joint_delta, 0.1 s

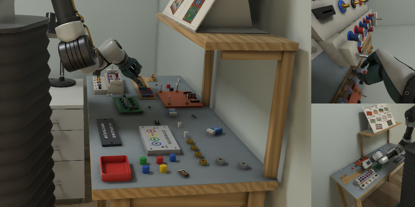R joints -19 20 99 -22 -38 -6, 370 -428 39, 17 -67 -72, 96 28 -4, 6, tips 15 32 124, 15 62 125, 7 43 74, -10 40 66, -21 39 60. Torso joints 448. Base. Camera -1236 -644 474, 95 9 -31, 10 -99 4

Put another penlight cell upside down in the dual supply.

R503497492497505502501t500501500i500500500m500500500r500500500l500500500 B500500500
